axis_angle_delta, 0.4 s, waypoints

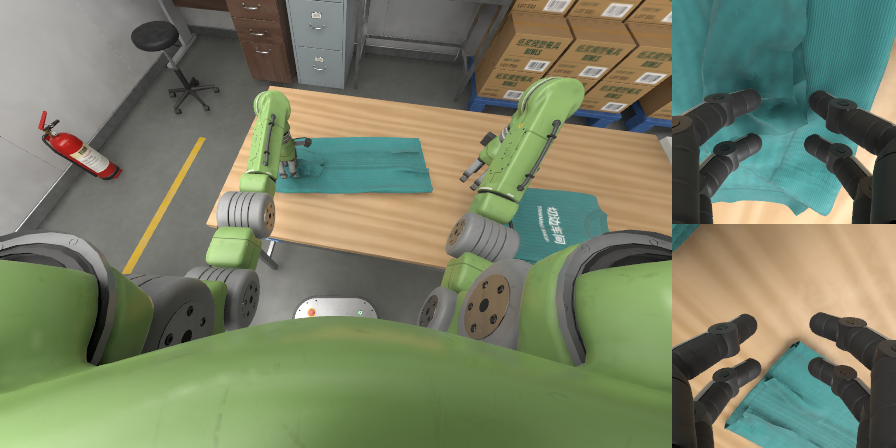R 491 -416 957, 0 0 -100, -64 77 0, 36, tips 19 -26 146, 18 26 146, -18 26 146, -18 -26 146. L 608 166 846, -1 0 -100, -100 -6 1, 33, tips 18 24 147, 18 -24 147, -18 -24 146, -18 24 147. Base. Head 0 66. Camera 94 -1 1513, 40 0 -91, 0 -100 0

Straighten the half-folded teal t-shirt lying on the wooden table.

right position: 0.0 0.0 0.0; rotation: -0.23 0.92 -0.31 0.3; gripper: 3.6; thumb: 0.0 0.1 0.0; index: 0.0 -0.1 0.0; middle: 0.0 0.0 0.0; ring: 0.0 0.1 0.0
left position: -0.2 0.0 -1.7; rotation: 0.14 -0.98 -0.15 0.1; gripper: 3.3; thumb: 0.0 0.1 -0.1; index: 0.0 0.0 0.0; middle: 0.0 0.1 0.0; ring: 0.0 0.0 0.0
base: 0.0 0.0 0.0
head: 0.1 -0.1
